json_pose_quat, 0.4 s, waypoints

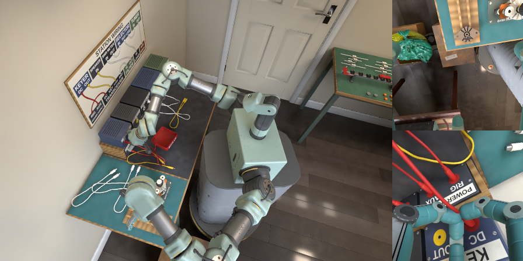R 595 -136 119, 46 -17 -87, 88 19 43, 0, tips 0 -4 131, 12 5 132, -8 3 130. L 458 282 310, 0 0 -100, 0 -100 0, 142, tips 0 82 147, 71 -41 147, -71 -41 147. Base. Camera 352 508 1190, -8 -55 -83, -100 6 5
{"right": {"position": [0.595, -0.136, 0.119], "rotation": [0.238, 0.632, 0.732, 0.088], "gripper": 0.000, "thumb": [0.000, -0.004, 0.131], "index": [0.012, 0.005, 0.132], "middle": [-0.008, 0.003, 0.130]}, "left": {"position": [0.458, 0.282, 0.310], "rotation": [0.001, 1.000, 0.001, -0.001], "gripper": 0.142, "thumb": [0.000, 0.082, 0.147], "index": [0.071, -0.041, 0.147], "middle": [-0.071, -0.041, 0.147]}, "base": [0.000, 0.000, 0.000]}

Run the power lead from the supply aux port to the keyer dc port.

{"right": {"position": [0.582, -0.131, 0.133], "rotation": [0.223, 0.635, 0.736, 0.080], "gripper": 0.027, "thumb": [0.000, -0.022, 0.133], "index": [0.018, 0.011, 0.133], "middle": [-0.018, 0.011, 0.132]}}
